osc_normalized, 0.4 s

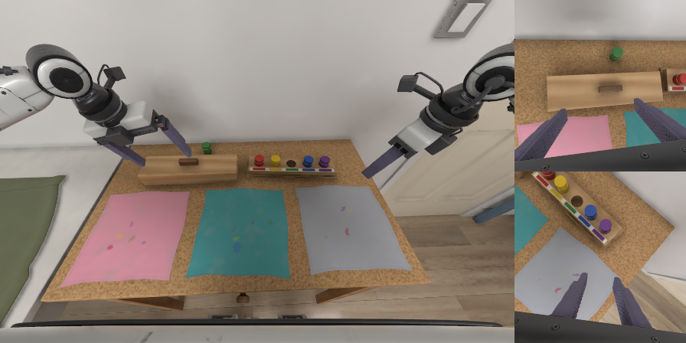R 459 -310 938, 18 11 -98, 56 -83 1, 49. L 506 261 933, 25 -15 -96, 11 -98 18, 128. Base. Head 0 50. Camera 147 0 1296, 64 0 -77, 0 -100 0

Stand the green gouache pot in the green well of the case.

[0.000, 0.000, 0.000, 0.000, 0.000, 0.000, 0.23, 0.100, -0.119, 0.129, 0.180, -0.124, -0.053, -1.00, 0.000, 0.000, 0.000, 0.000, 0.000]
